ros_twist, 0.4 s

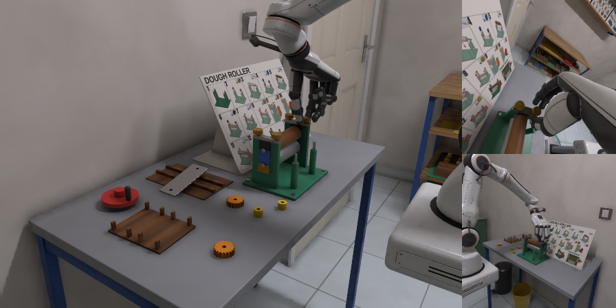R 513 -134 166, -1 0 -100, -25 -97 0, 28, tips 21 42 176, 34 91 178, 9 91 178, -14 57 93, -30 56 84. Base. Camera 51 881 496, 54 -76 -38, -81 -58 1

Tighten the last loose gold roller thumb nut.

twist: {linear: {x: -0.004, y: 0.001, z: 0.001}, angular: {x: 0.00, y: 0.00, z: 1.48}}
gripper: {position: 0.020}
thumb: {thumb_x: 0.000, thumb_y: 0.007, thumb_z: 0.003}
index: {index_x: 0.000, index_y: -0.015, index_z: 0.000}
middle: {middle_x: 0.000, middle_y: -0.012, middle_z: 0.000}
ring: {ring_x: 0.000, ring_y: 0.000, ring_z: 0.000}
little: {little_x: 0.000, little_y: 0.000, little_z: 0.000}
cmd_vel: {linear: {x: 0.000, y: 0.000}, angular: {z: 0.000}}
